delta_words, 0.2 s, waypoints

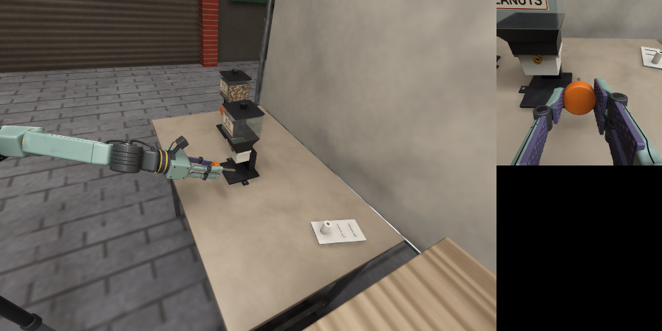R -62 483 542, 82 40 40, 45 -1 -90, 37. Base. Camera 608, 7 65 76, 99 -10 0

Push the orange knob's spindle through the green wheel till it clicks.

R left 23 down 6 away 27 tipaway 5 ccw 1 tipright 9 close 10 B500500500
